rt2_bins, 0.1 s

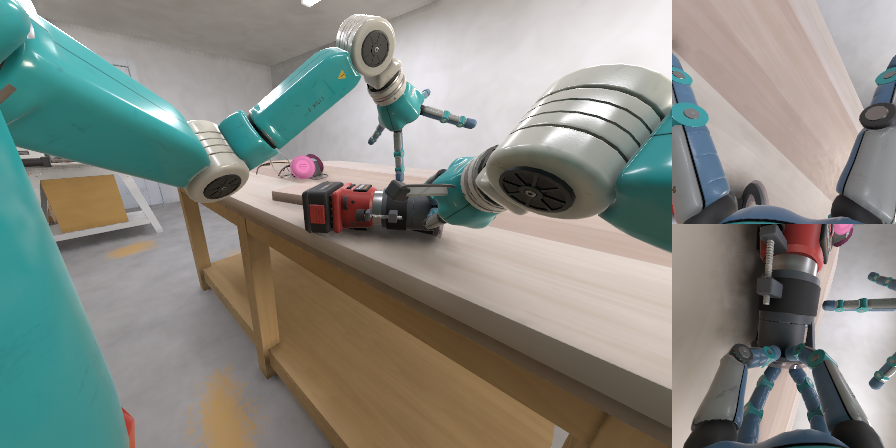R 501 206 1010, 68 60 -43, 68 -29 67, 18, tips 0 -14 122, 11 0 124, 0 17 122, -13 0 123. L 624 325 1101, 79 -5 -62, 61 15 77, 126, tips 0 105 99, 104 0 100, 0 -104 100, -104 0 100. Camera 141 67 1109, 65 68 -35, 72 -69 0

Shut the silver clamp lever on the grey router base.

0 128 128 128 128 128 128 248 128 128 128 128 128 127 128 128 128 128 128 128 116 127 138 128 128 128 0 128 128 128 128 128 128 128 129 130 128 128 128
